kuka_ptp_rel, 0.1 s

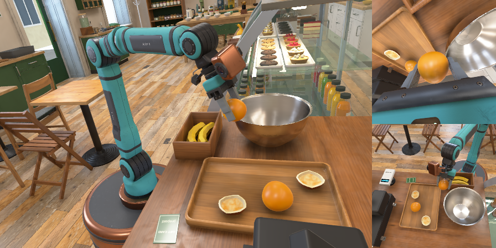R joints 28 -5 95 6 65 -15, 632 -279 1077, 41 -11 -91, 24 97 -1, 66. Camera 716 -955 1394, -30 84 -45, 95 27 -14

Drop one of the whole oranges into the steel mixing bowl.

PTP_REL {A1 -2.24, A2 0.74, A3 -0.72, A4 -0.85, A5 1.64, A6 2.05}
GRIP(61.5)
